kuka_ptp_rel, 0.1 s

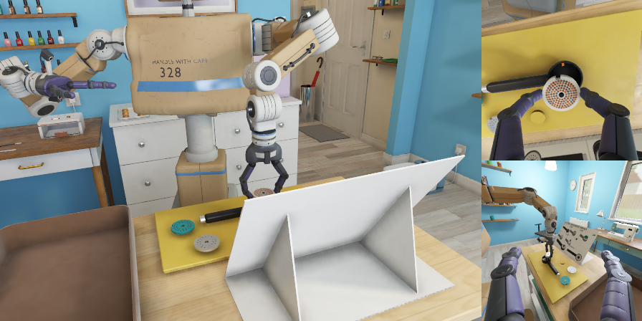R joints 7 53 18 123 -57 32 154, 358 -218 358, 32 95 -7, 95 -32 3, 126, tips 0 -74 146, 0 74 147. L joints 98 18 -120 85 -64 13 78, 410 203 78, -7 -1 -100, -18 98 0, 55, tips 0 36 146, 0 -36 146. Torso joints 552. Base. Camera 1210 140 501, -92 1 -38, 2 100 -4

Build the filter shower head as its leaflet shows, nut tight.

L: PTP_REL {A1 0.01, A2 0.26, A3 0.07, A4 0.50, A5 0.10, A6 -0.34, A7 0.08}
L: GRIP(40.4)
